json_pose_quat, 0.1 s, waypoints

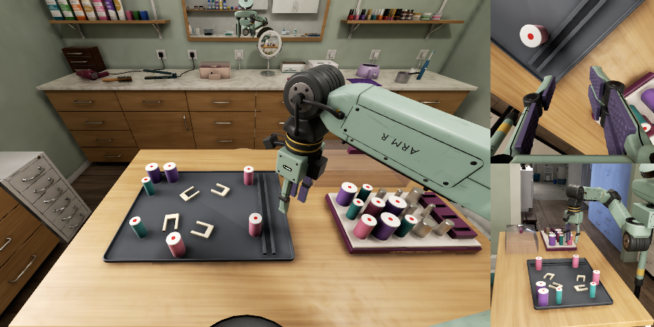R 539 -102 130, 0 -1 -100, 73 -69 1, 44. Base. Camera 242 1 473, 78 1 -63, 1 -100 0
{"arm": {"position": [0.539, -0.102, 0.130], "rotation": [0.007, 0.919, 0.395, 0.000], "gripper": 0.044}, "base": [0.000, 0.000, 0.000]}

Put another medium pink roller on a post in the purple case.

{"arm": {"position": [0.532, -0.061, 0.130], "rotation": [-0.001, 0.919, 0.395, -0.001]}}
